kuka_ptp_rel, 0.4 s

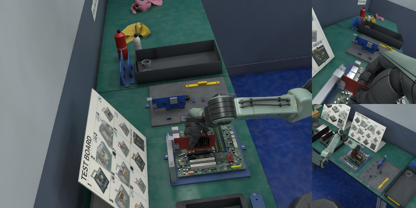R joints -27 19 89 -40 -99 101, 636 125 91, 28 6 -96, 21 -98 0, 8, tips 20 43 148, 31 69 150, 8 70 150, -13 51 67. Torso joints 709. Base. Camera 490 1070 991, 20 -77 -61, -98 -16 -12

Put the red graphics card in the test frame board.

PTP_REL {A1 -0.36, A2 0.18, A3 -2.10, A4 -1.11, A5 0.81, A6 1.43}
GRIP(0.0)
